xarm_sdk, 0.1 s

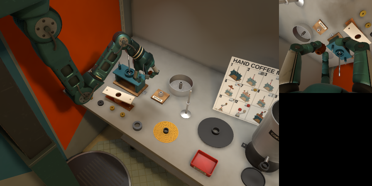R 443 -99 1003, 27 2 -96, -36 93 -8, 36, tips 0 -20 151, 31 18 150, -20 12 152. Base. Camera -157 -611 1774, 48 45 -75, 67 -74 -2
arm.set_servo_cartesian([443.0, -98.6, 1003.4, -175.1, 14.7, -157.6])
arm.set_gripper_position(209)
arm.move_thumb(0.0, -20.2, 151.3)
arm.move_index(31.1, 18.0, 149.9)
arm.move_middle(-20.1, 11.6, 152.2)
base.move(0.0, 0.0, 0.0)

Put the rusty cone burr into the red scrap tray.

arm.set_servo_cartesian([432.0, -138.1, 989.4, -175.0, 14.2, -163.3])
arm.set_gripper_position(123)
arm.move_thumb(0.0, -3.8, 143.4)
arm.move_index(31.1, 18.6, 150.0)
arm.move_middle(1.4, -0.7, 139.9)
base.move(-0.1, 0.0, 0.0)
